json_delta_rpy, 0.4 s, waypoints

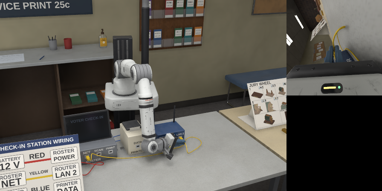R 492 304 50, -42 88 -21, -8 -27 -96, 5. Base. Camera 1823 -50 920, -91 9 -40, 10 100 1

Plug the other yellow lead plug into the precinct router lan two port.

{"arm": {"position": {"x": 1.0, "y": -0.5, "z": -0.1}, "grip": 0.27}}
